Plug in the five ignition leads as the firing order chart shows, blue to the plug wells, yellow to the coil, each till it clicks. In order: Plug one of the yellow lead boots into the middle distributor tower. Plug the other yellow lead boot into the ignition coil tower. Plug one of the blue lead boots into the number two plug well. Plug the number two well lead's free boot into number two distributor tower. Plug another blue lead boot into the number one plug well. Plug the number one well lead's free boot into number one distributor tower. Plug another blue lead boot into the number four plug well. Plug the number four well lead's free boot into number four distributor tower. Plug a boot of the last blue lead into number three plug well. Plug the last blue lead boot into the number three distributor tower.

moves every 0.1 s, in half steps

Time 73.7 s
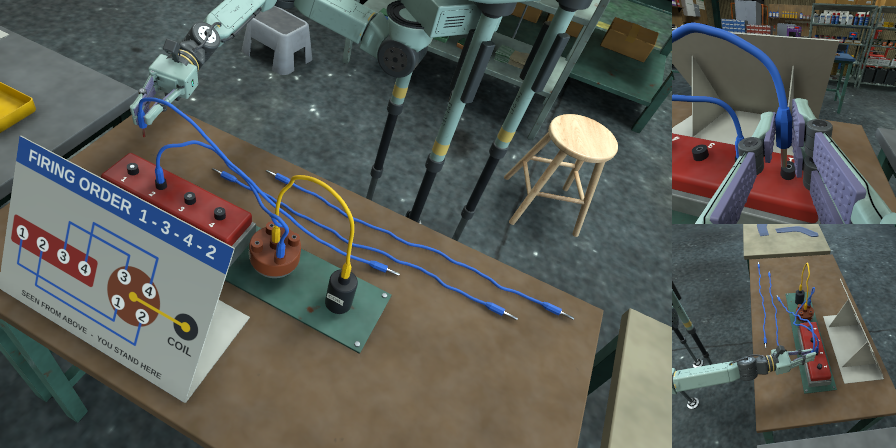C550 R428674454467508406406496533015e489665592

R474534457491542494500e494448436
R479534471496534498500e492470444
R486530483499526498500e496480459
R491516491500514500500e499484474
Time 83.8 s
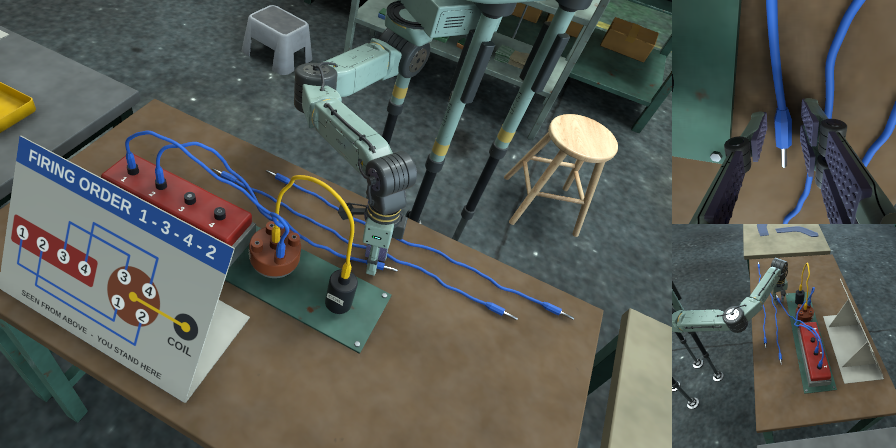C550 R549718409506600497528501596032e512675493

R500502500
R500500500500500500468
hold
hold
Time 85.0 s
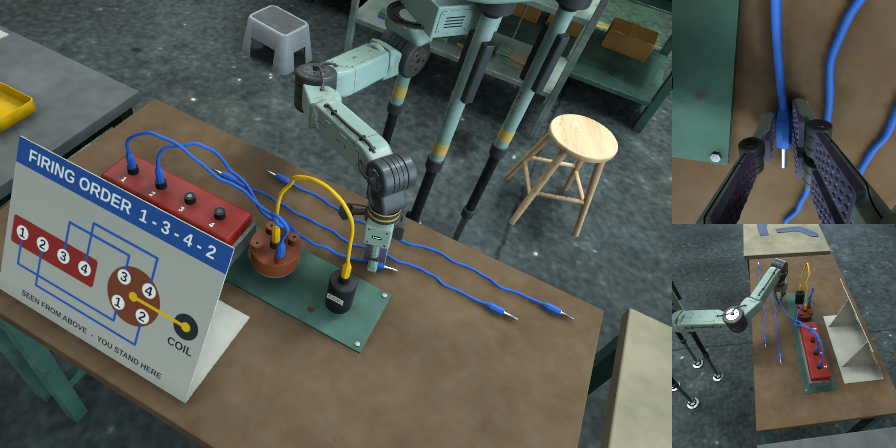C550 R549718409506600497528501596015e512675493

R497466500483498514500
R491452501473496524500
R486452500467492533500e475454535
R475460503463492538500e471454542
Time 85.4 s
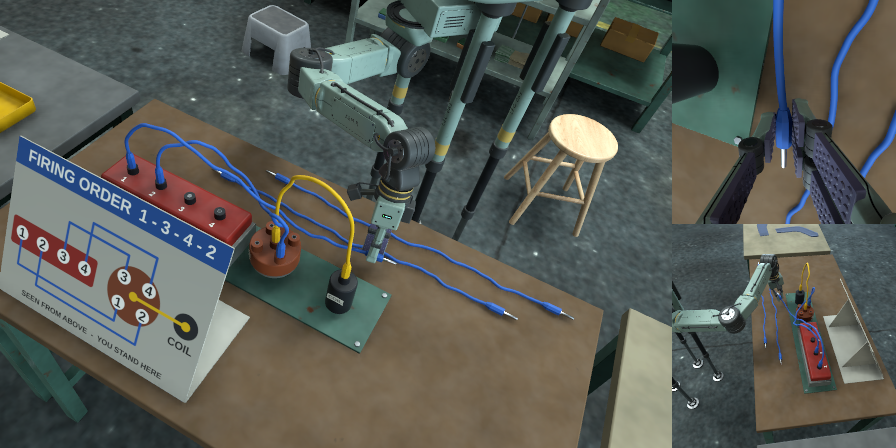C550 R547709409488597477522525594014e508669498

R467466506463492538500e469460546
R460472509463492538500e467470550
R457474508465492537500e470472548
R455476510465492537500
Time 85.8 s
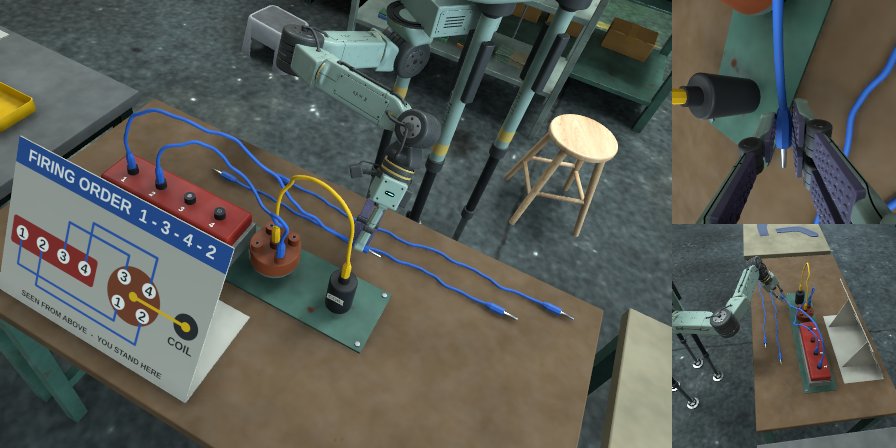C550 R539703411466581452506553584014e502662508

R452472512463490538500
R450474513463490538500
R449472514463490538500
R448474517463490538500e474486557
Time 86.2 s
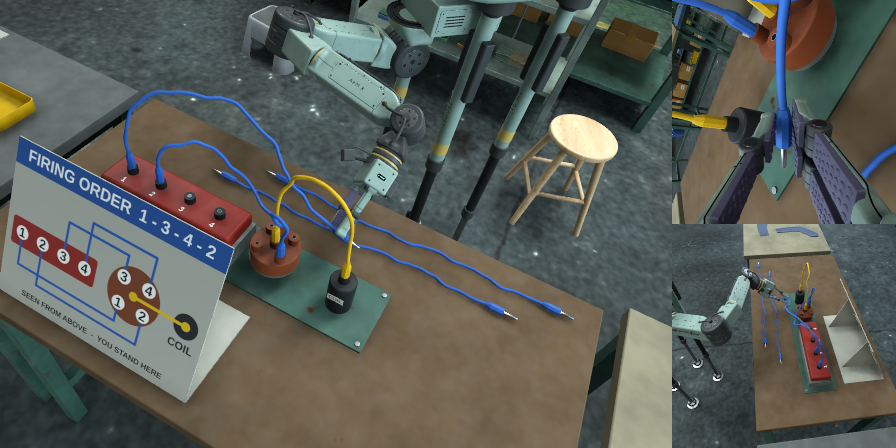C550 R530699413453557433486570570014e496659519

R447470518463490538500
R445468519465488540500
R442466519465488540500
R442464522467486540500
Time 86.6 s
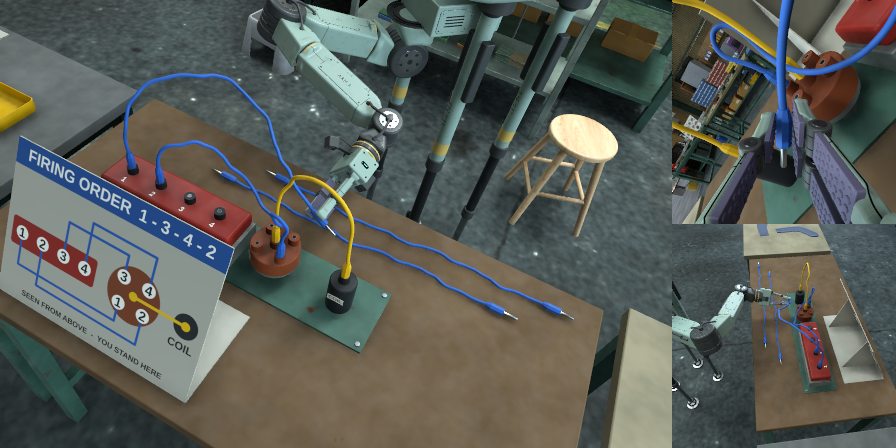C550 R517691417448520417457578545014e490658532

R442462522470484541500e478504572
R440460523471482542500e479504578
R440456523472480544500e482508582
R439454521478478545500e485508586
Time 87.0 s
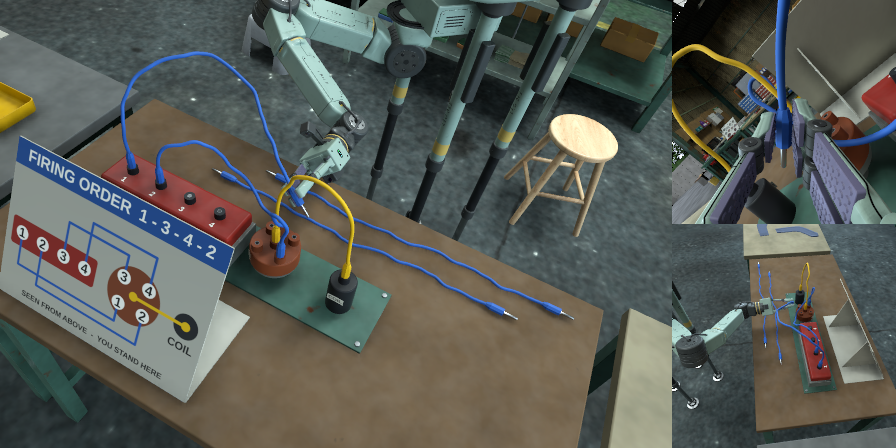C550 R505683422458488410430568523014e486659547

R437454518482476544500e490510586
R435454512491474546500e496502581
R438456502498472546500e500502566
R439462487508472546500e504494547
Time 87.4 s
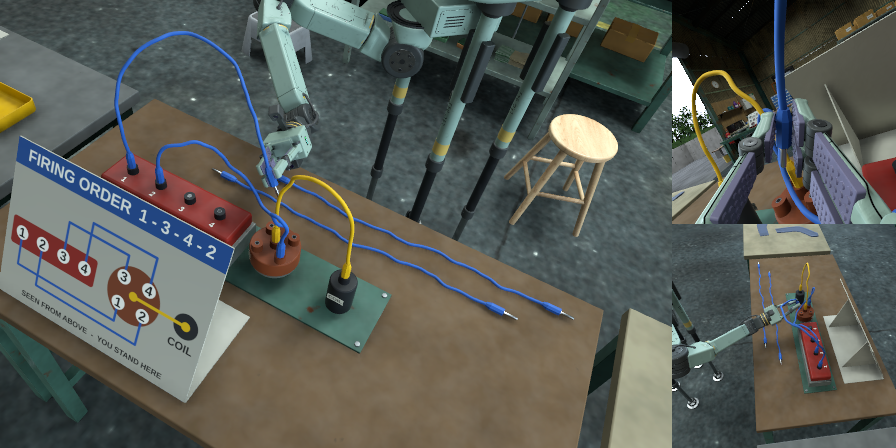C550 R493675424479473406411546507014e485659563

R448474471517476544500e502496520
R466492453524480541500e497510495
R482512437531484540500e494516470
R499530430531488537500
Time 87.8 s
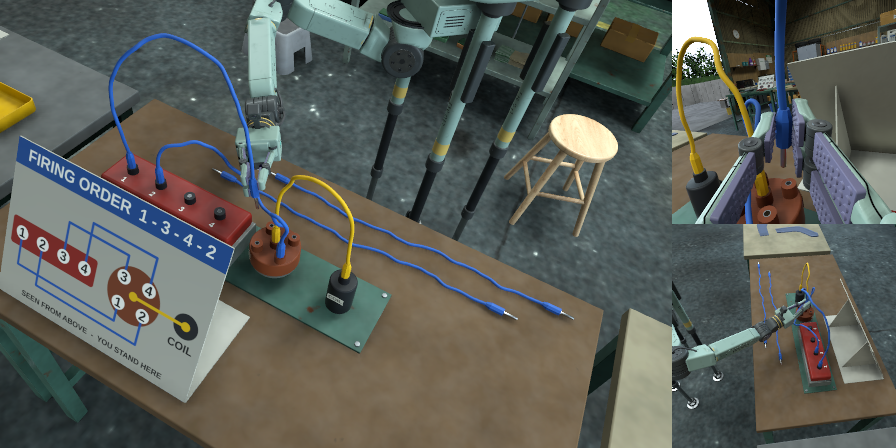C550 R485674413502489401401514496014e484661564

R509536430530492532500
R513532442523494523500
R512524455517496517500
R505514477509498509500
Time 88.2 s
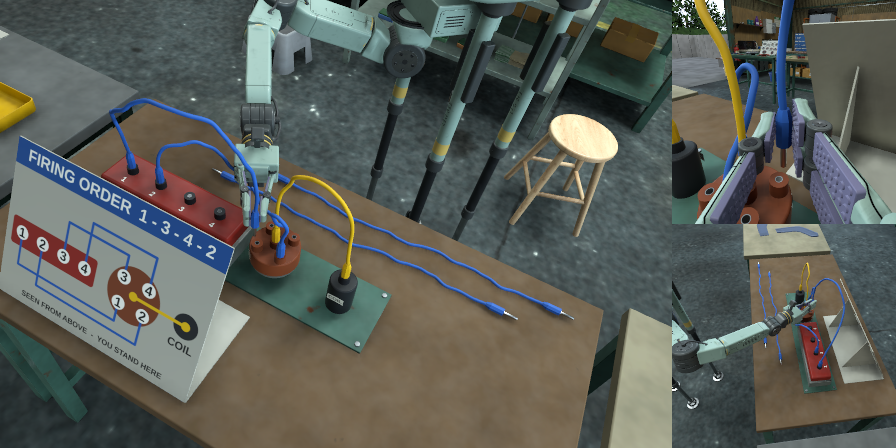C550 R488681403507505400400498493014e485660553

hold
hold
R502500499
hold
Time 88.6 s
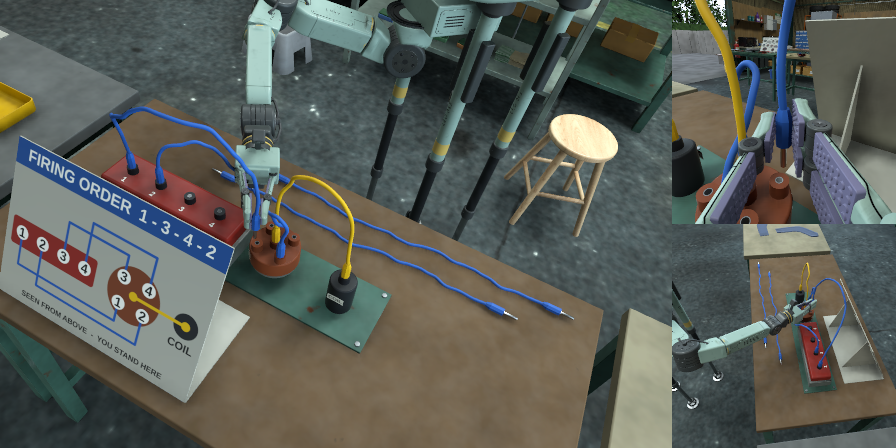C550 R488681402507505400400498493014e485660552

hold
hold
hold
hold
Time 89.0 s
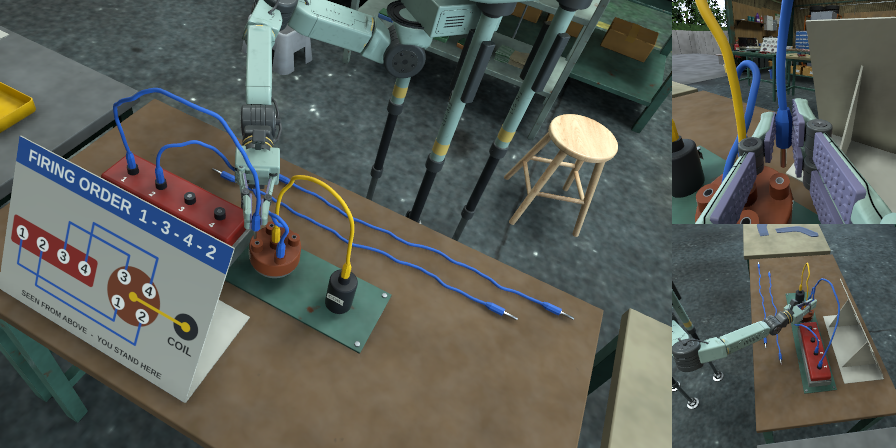C550 R488681402507505400400498493014e485660552

hold
R503510500502500499500
R504520502505500497500
R504522502
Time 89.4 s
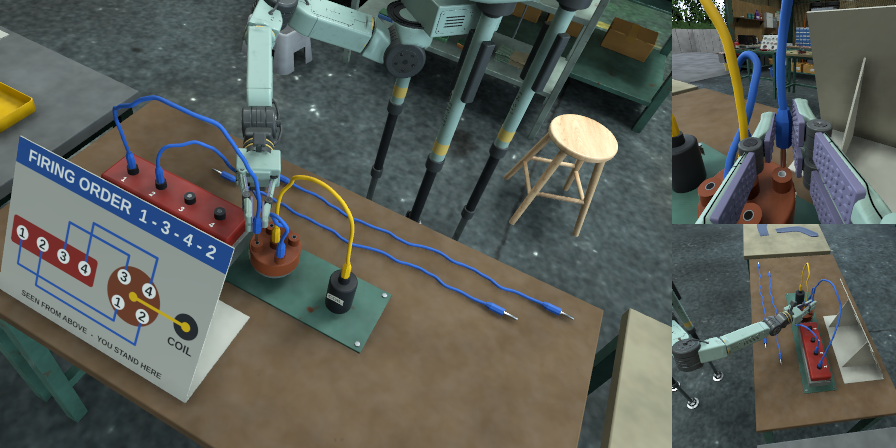C550 R488683402507507400400499493014e485660552

R501518502
R500520500
R500524500e500504493
R500528500
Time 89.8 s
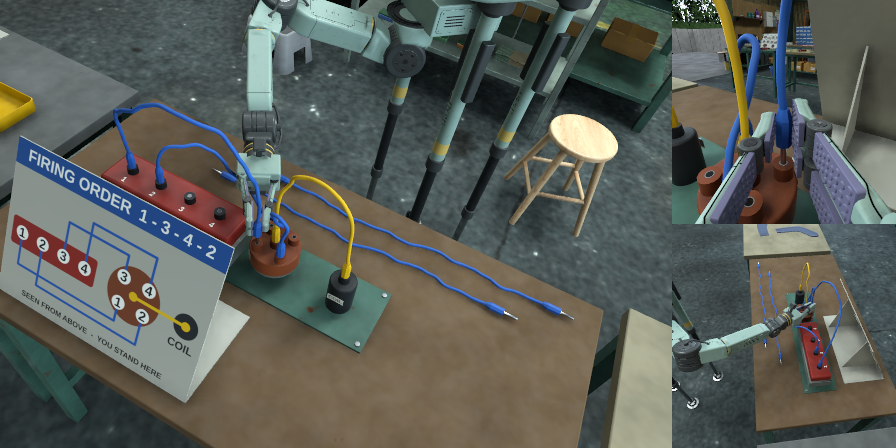C550 R488688403507507401400500493014e485660551

R500534497
R499534498
R499532498
R500536497
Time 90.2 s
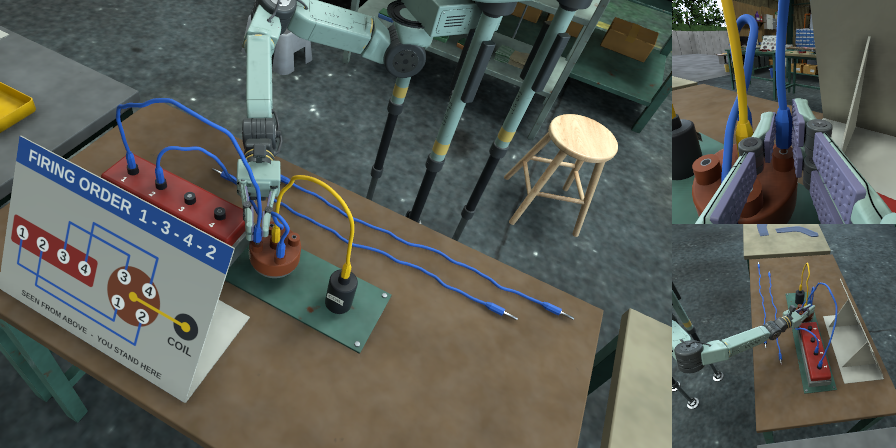C550 R488690403507505400400499493014e484663551

R499538496
R500528497
hold
R499512498
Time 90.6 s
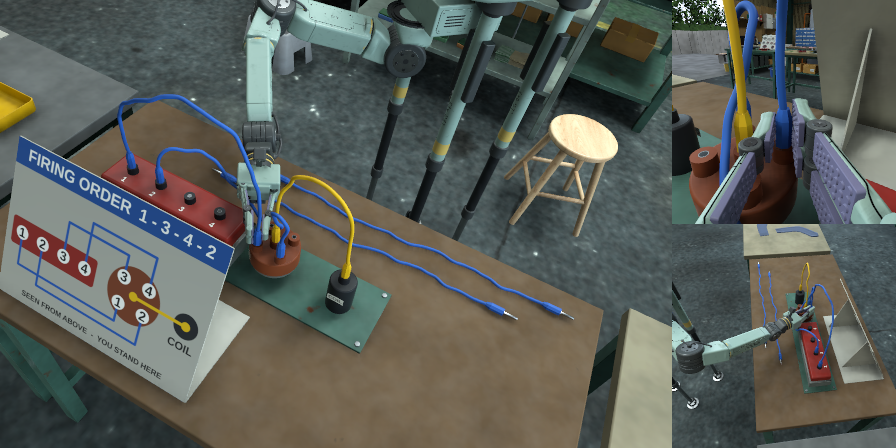C550 R488693403507506400400499493014e484664550

R499502498
R500498497
hold
hold
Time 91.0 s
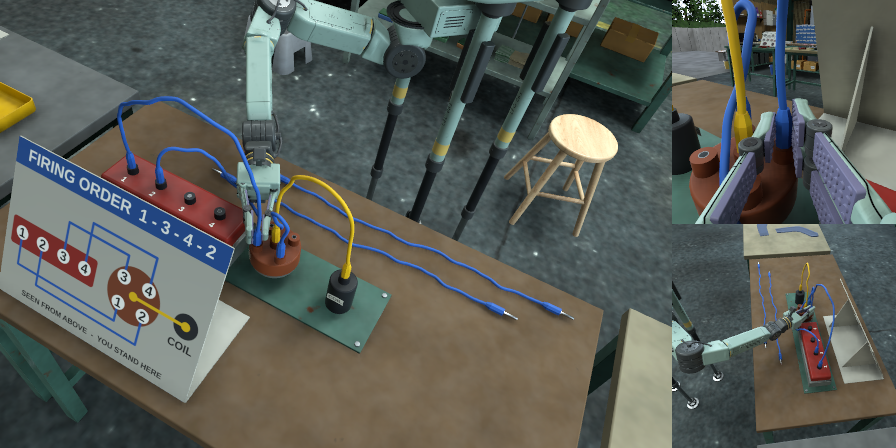C550 R488693403507507401400500493014e484663550

hold
hold
hold
hold
R499498498500500500510
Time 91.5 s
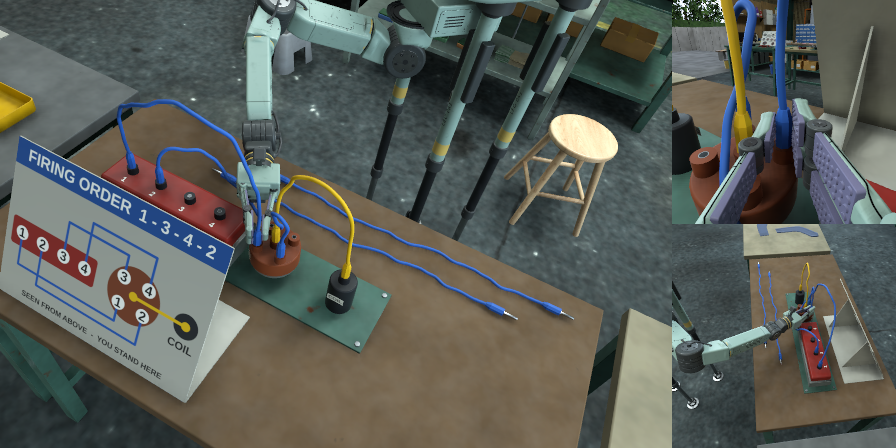C550 R488693403507508401400500493014e484663550

R499498498500500500509
hold
hold
R500502503
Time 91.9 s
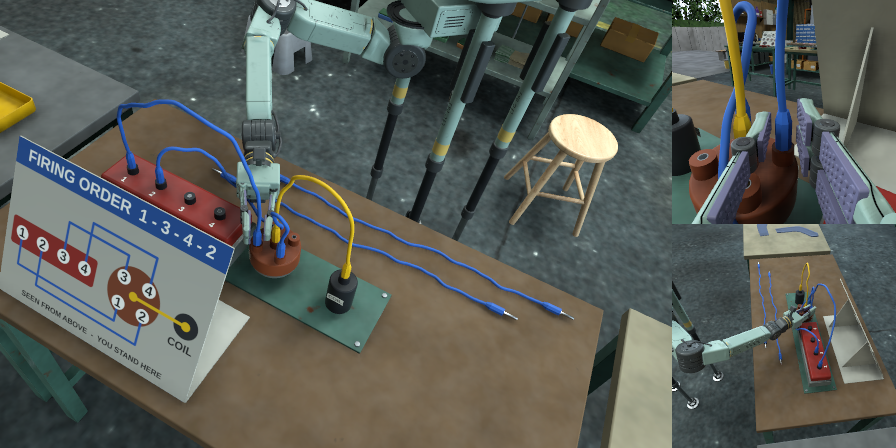C550 R488692402507508401400500493024e484663550

R500500514508500497500
R501496526520498493500
R500486542533496494500
R495480555544496496509
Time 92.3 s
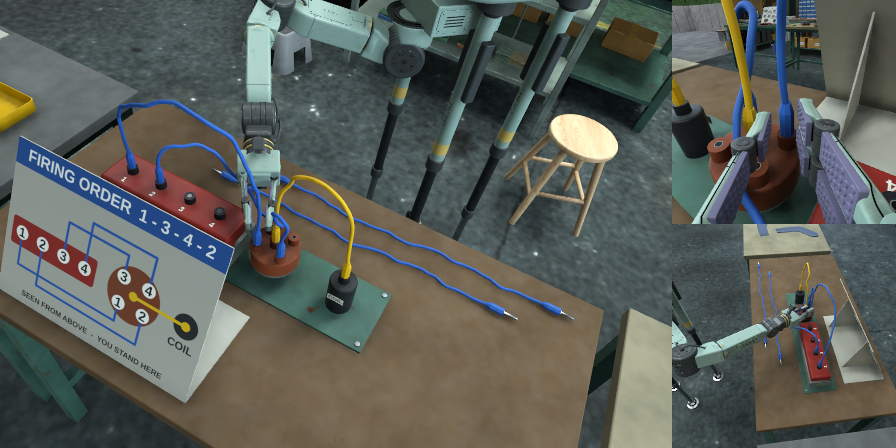C550 R488691409509524403400504492024e484663556

R498468563547488501500
R512456562546476502500
R515452563538464502500
R513454567531456502500
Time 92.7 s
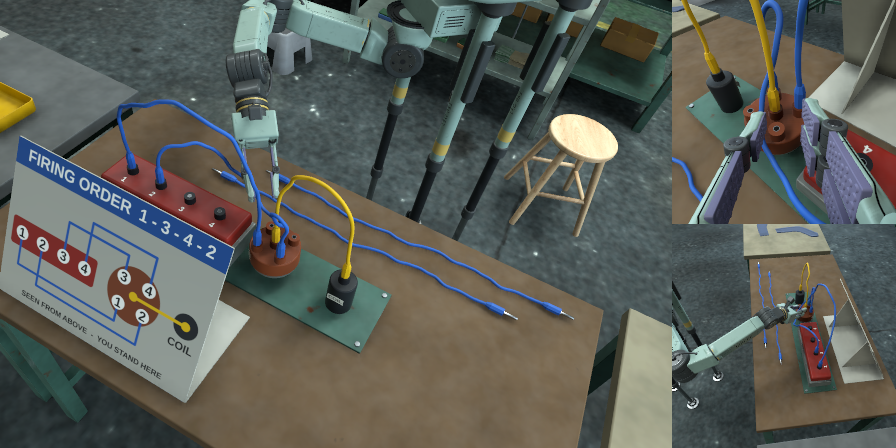C550 R490682422524551417403507476033e483667561

R507468576526452506500
R502484582524452510500
R491504585524454513500
R482520582524456517500
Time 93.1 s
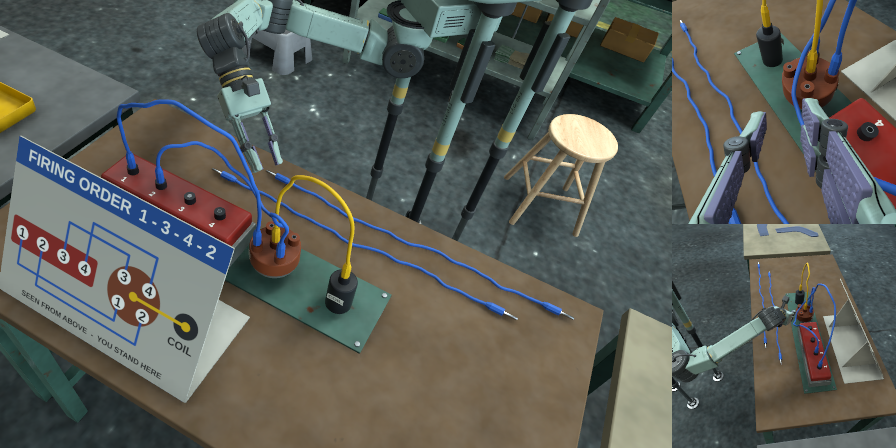C550 R489680439543566438415507448033e482668560

R471534577526458523500
R465544569525460529500
R461552559525464531500
R457556553527468535500
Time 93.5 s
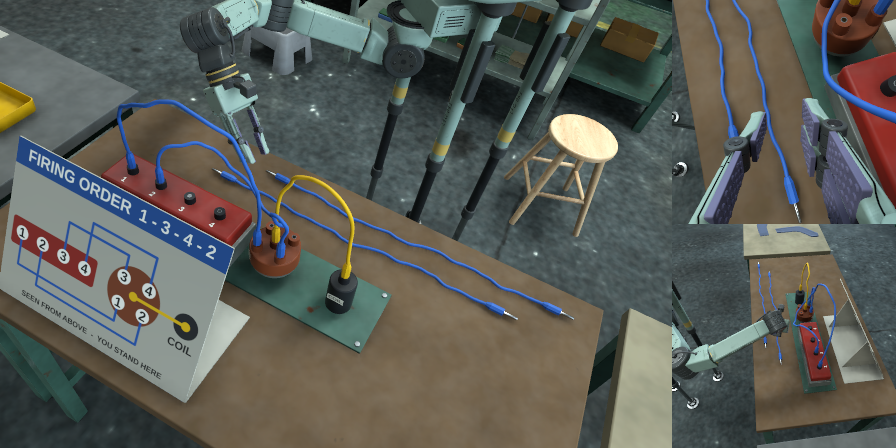C550 R481689453541583463431502428033e483665558

R456558546528472536500
R457558540528474539500
R462554532526476540500
R466548524527480542500
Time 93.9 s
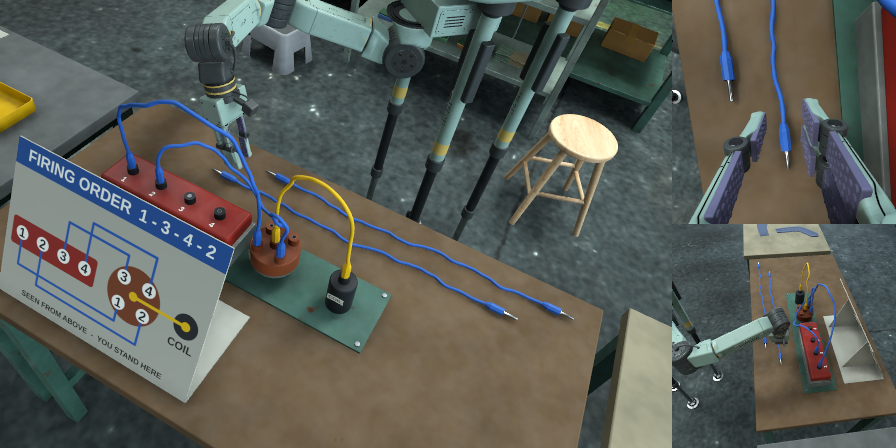C550 R472700461520597485444499417033e484661555

R476538517526484540500
R483530510524488537500
R489520505518492529500
R495512503512496521500
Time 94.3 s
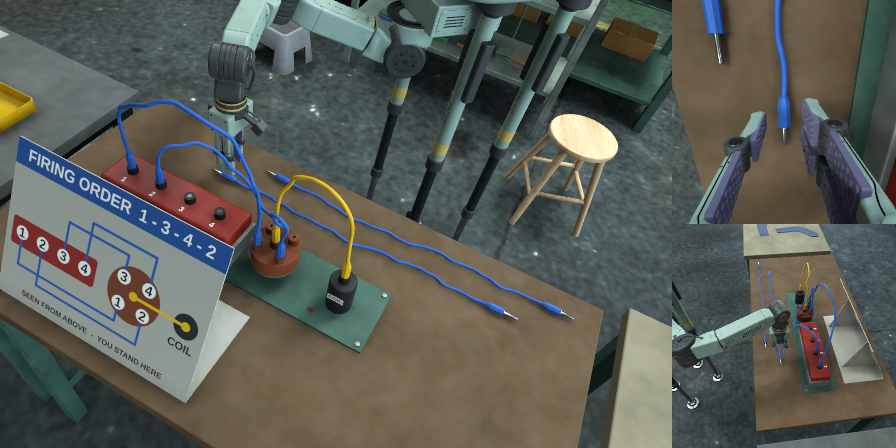C550 R469706463498600501451500413033e487655551

R497506502508498511500
R500502500503498505500
hold
hold
hold
